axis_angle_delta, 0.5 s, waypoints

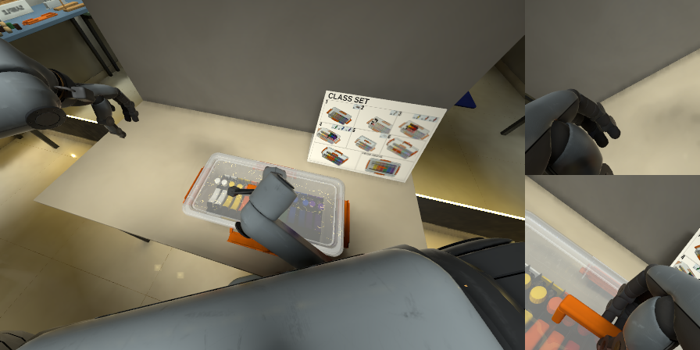R 389 -85 157, 6 8 -100, 91 -42 2, 13, tips 16 31 123, 25 61 124, 6 61 124, -14 43 56. L 560 263 341, 2 0 -100, -98 21 -2, 44, tips 17 -17 123, 26 -77 125, 6 -77 124, -13 -40 66. Base. Camera 119 -14 659, 55 -11 -83, -20 -98 0

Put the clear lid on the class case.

right position: 0.0 0.0 0.0; rotation: -0.01 0.93 0.38 0.3; gripper: 1.8; thumb: 0.0 -0.3 0.0; index: 0.0 0.3 0.0; middle: 0.0 0.2 0.0; ring: 0.0 0.0 0.0
left position: 0.1 0.0 -0.1; gripper: 4.4; thumb: 0.0 -0.1 0.0; index: 0.0 0.0 0.0; middle: 0.0 0.0 0.0; ring: 0.0 0.0 -0.1
base: 0.0 0.0 0.0
